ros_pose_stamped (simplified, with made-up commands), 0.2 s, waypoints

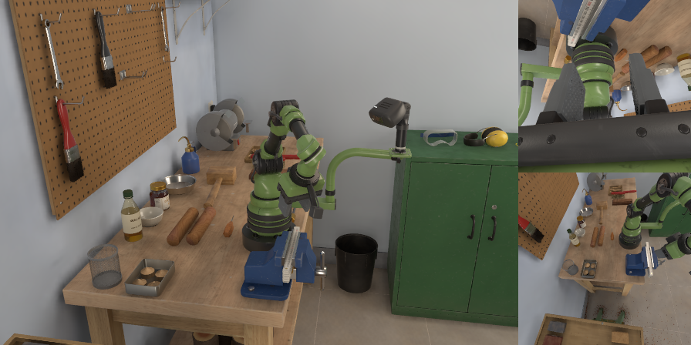R 275 113 266, -35 -26 -90, 60 -80 -1, 47. Camera 1324 243 770, -91 -19 -37, -19 98 -2
pose: {position: {x: 0.2752, y: 0.1132, z: 0.2659}, orientation: {x: 0.924, y: 0.310, z: -0.213, w: 0.067}}
gripper: {position: 0.0470}

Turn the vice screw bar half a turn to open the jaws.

pose: {position: {x: 0.2726, y: 0.1332, z: 0.2413}, orientation: {x: 0.879, y: 0.390, z: -0.262, w: 0.079}}
gripper: {position: 0.0420}
